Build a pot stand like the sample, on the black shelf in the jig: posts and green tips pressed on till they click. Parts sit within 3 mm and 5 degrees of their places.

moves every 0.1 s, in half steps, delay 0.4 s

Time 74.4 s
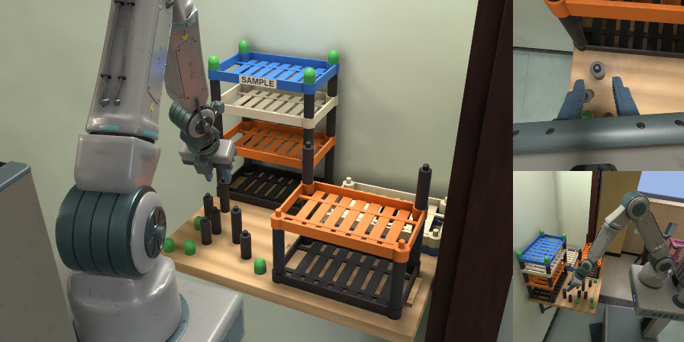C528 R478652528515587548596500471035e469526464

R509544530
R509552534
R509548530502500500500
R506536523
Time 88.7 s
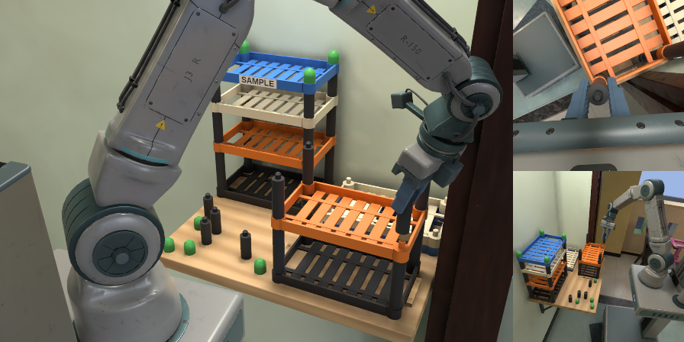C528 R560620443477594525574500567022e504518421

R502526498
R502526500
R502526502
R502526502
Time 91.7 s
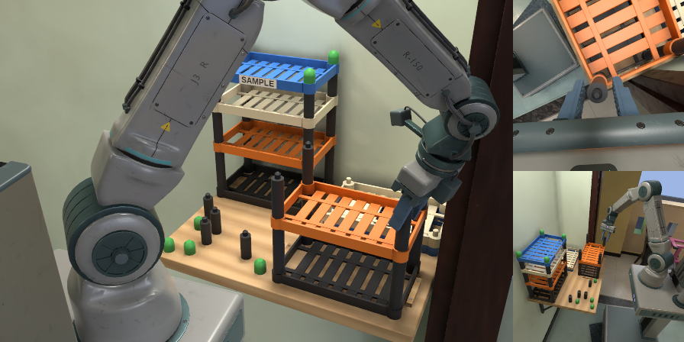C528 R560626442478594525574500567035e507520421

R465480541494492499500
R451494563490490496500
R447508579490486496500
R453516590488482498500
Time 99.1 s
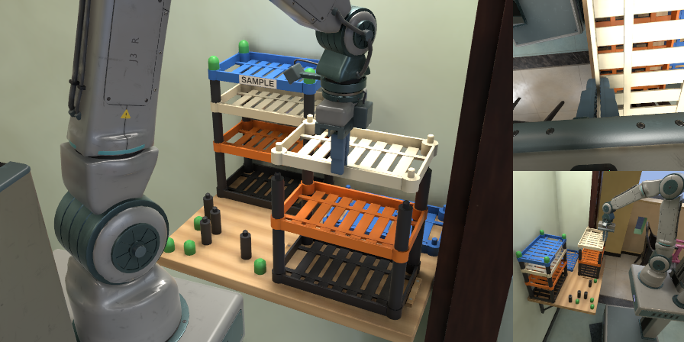C528 R534609453500600500546500589004e475506418

R501514504501500496500
R501520504
R502522502
R502520500
R504520501
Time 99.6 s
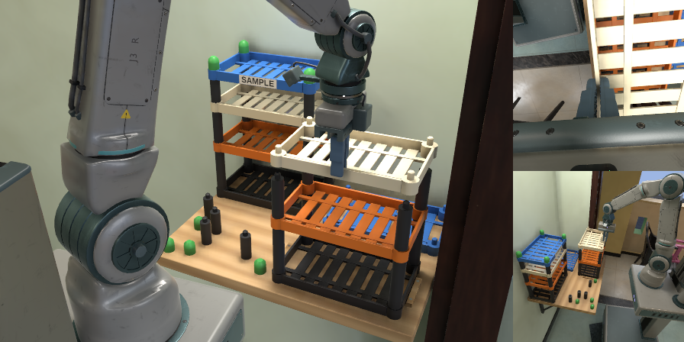C528 R534610453501600500546500589004e475506418

R504518503
R504518503
hold
hold
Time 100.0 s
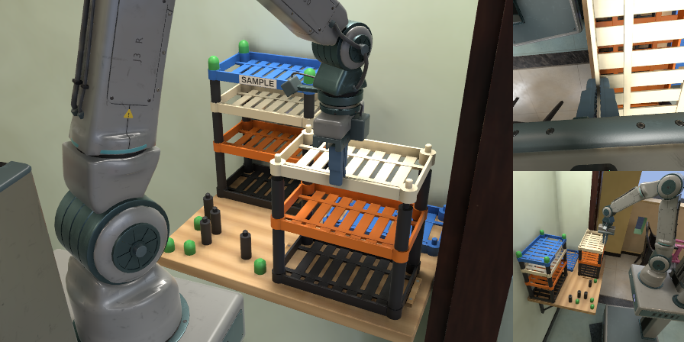C528 R534614453502600500546499589004e476507419

hold
R502502502500500498500
R502504500500500498517
hold
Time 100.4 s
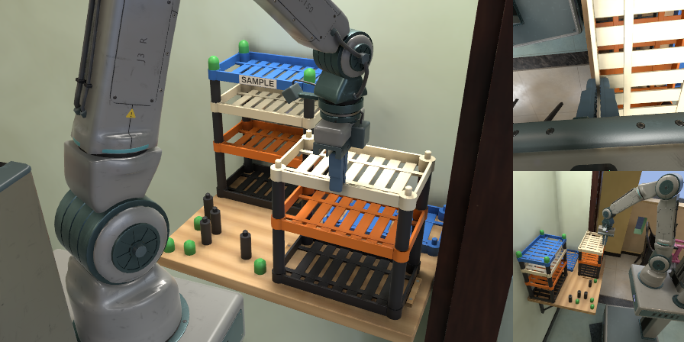C528 R534617453501600500546499589004e478507421

R504502503
hold
R504498503
R502488502
R502474502
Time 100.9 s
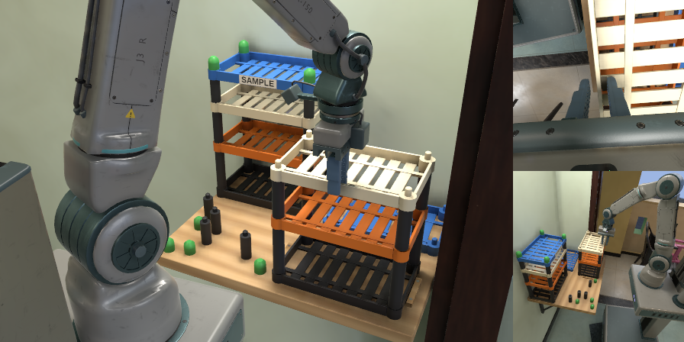C528 R534617453502600501546499589021e478507420

R497464506
R490462513498504502514
R471466528498510502500
R452472545500514500500
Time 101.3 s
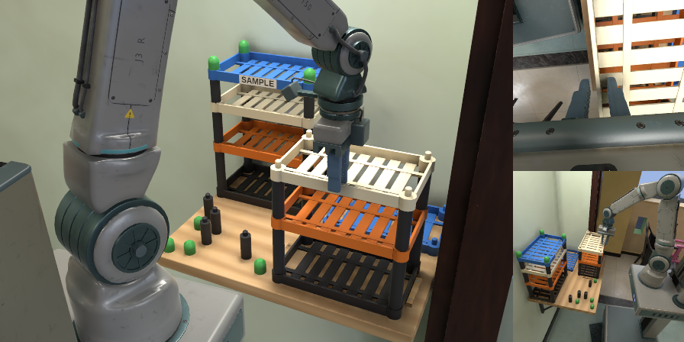C528 R534615453502600501546498589021e477507420

R436480559500522500500
R427490565500530500500
R424506569500532502500
R424518569500532502500
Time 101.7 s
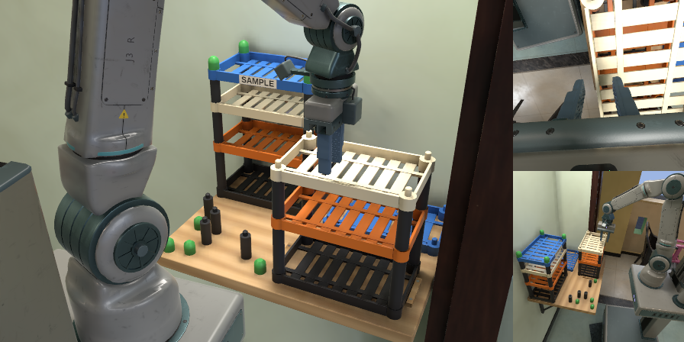C528 R530607457502600500550499587035e473505417

R431536566500534502500
R436552561500534500500
R445570552500534500500
R453582543500532502500
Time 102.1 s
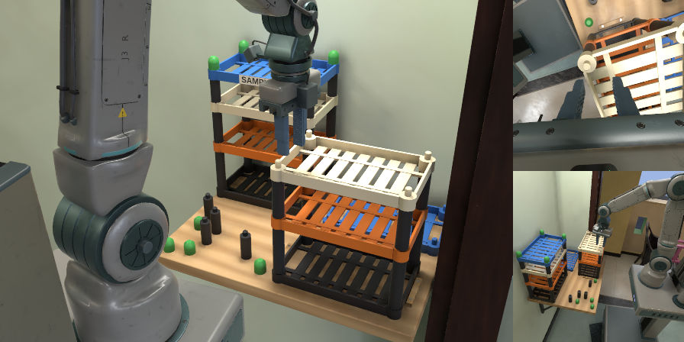C528 R514606470501600500567499574035e468505417

R464592535502532502500
R473598528502534500500
R483602520502534500500
R488602514500532502500
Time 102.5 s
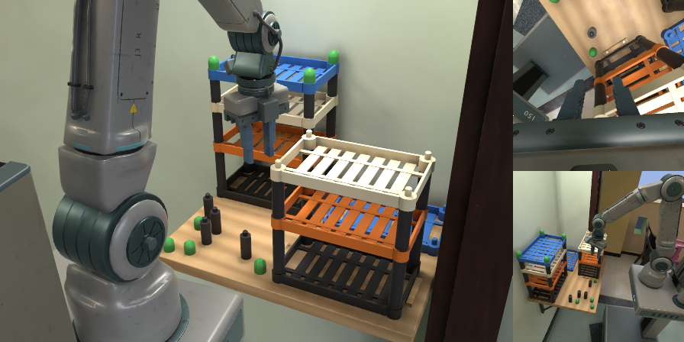C528 R500618481501600499583499555035e470507425

R492598509500526502500
R497588508502518500500
R499566506502510500500
R499546504500504500500
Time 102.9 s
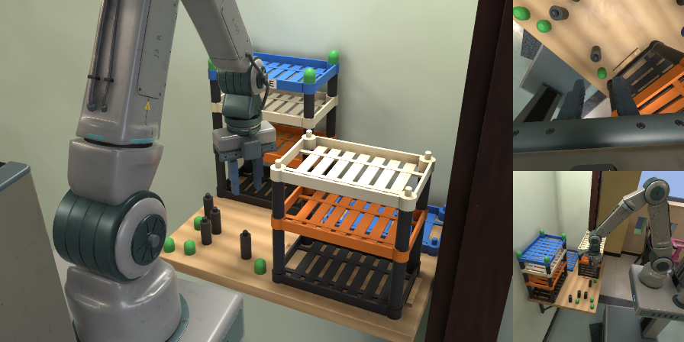C528 R495638486500600500594500534035e475512440

R501524504
hold
R502502502
hold
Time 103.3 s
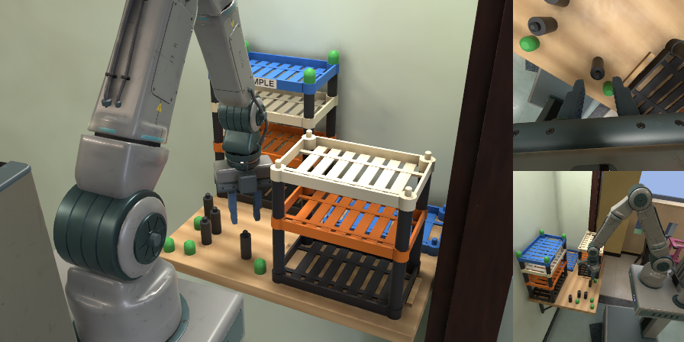C528 R494655487500600500597500522035e480521454

hold
hold
hold
R500504502
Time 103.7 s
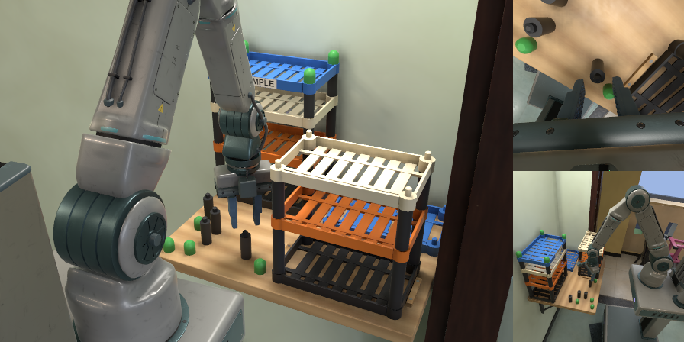C528 R494656487500600500597500522035e481523456

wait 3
R501518504
R501536504500502500500
R501552504
R502560502
R502554502
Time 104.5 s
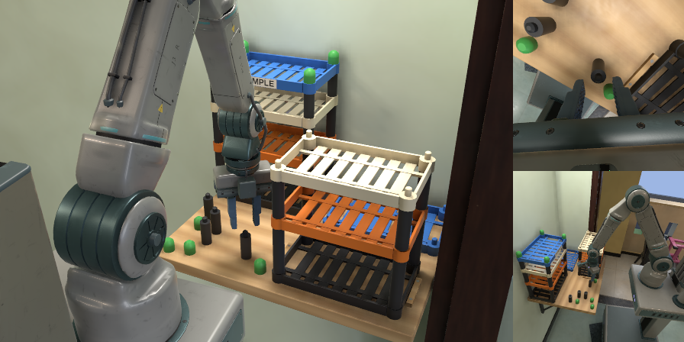C528 R493657487500600500597500522035e481523456

R501542504
R501524504
R501512504
hold
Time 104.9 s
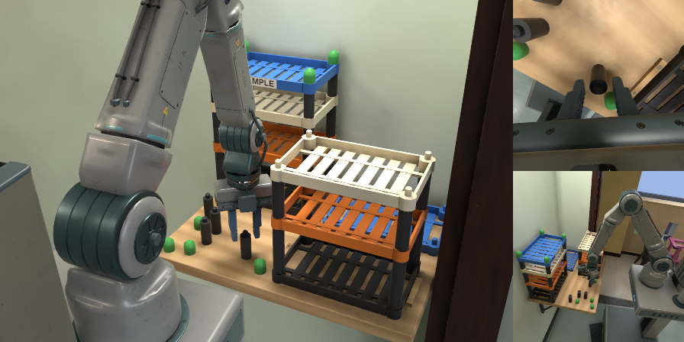C528 R493666487500600500598500522035e483529463

hold
R502502502500500500465
hold
hold
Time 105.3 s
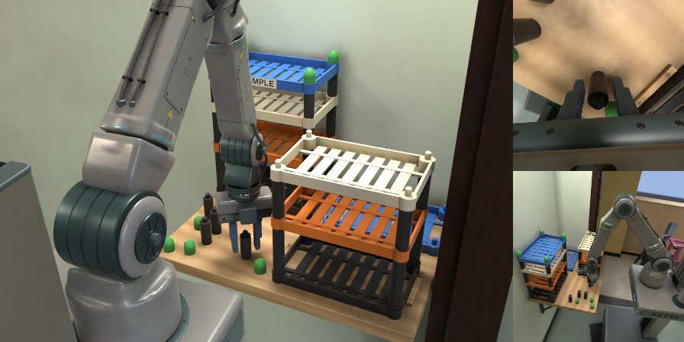C528 R493672487500600500598500522035e485533466

hold
hold
R502488502
R501468504
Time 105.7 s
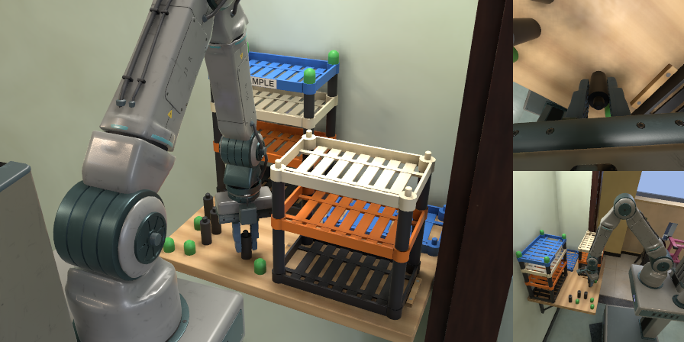C528 R493672487500600500598500522022e485533466

R500442502
R502422502
R502404502500504500500
R504394501500508500500
R508392499498514500500
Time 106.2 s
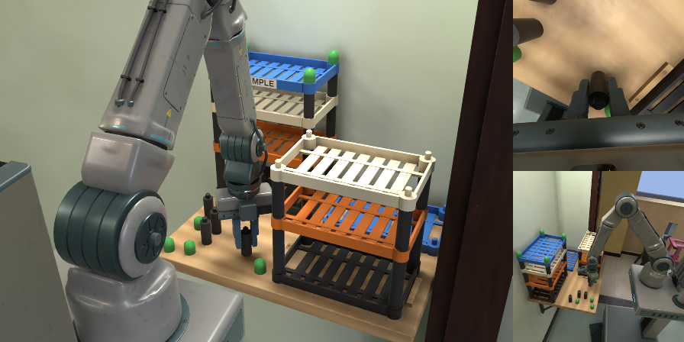C528 R493668487500600500598500522022e484530464

R513392496498520502500
R519392493500522502500
R526394488500524500500
R538400480500524500500
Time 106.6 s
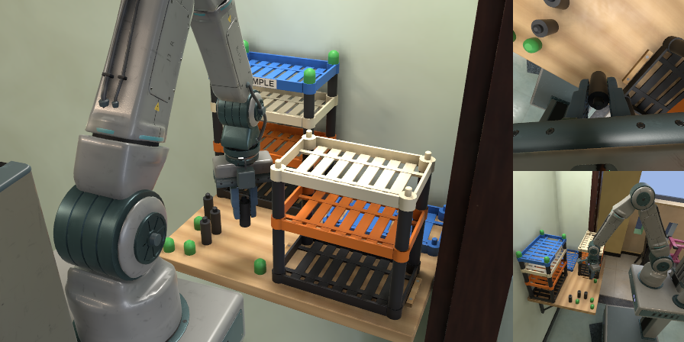C528 R493648487500600501598499519022e478518450

R549406473500524500500
R561418463500522500500
R572430457498522500500
R581444452498522500500
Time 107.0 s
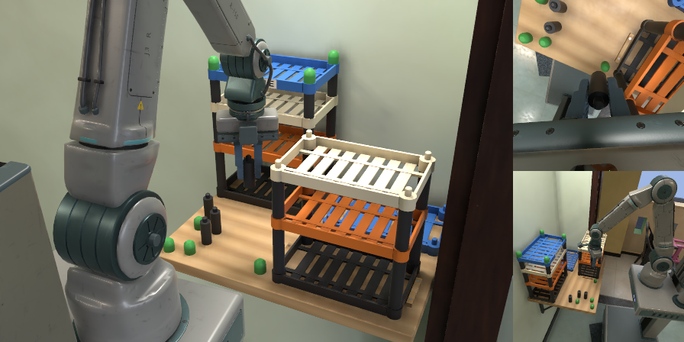C528 R497625485500600501600500503022e471509433

R587458447498524500500
R592472442500524500500
R595482440500524500500
R595490440498522500500
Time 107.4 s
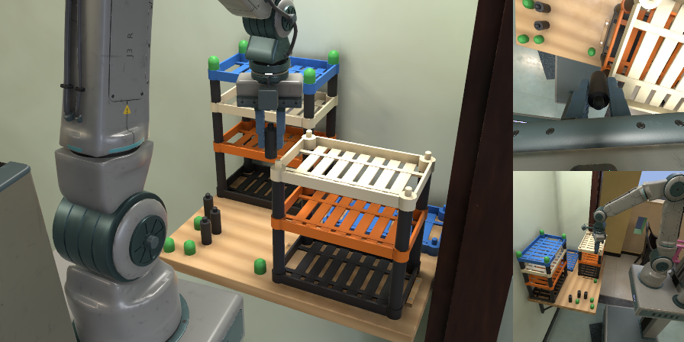C528 R509606477500600501599500486022e468505421

R595496438498522500500
R595502438498520500500
R595506438500516500500
R588508443500510500500
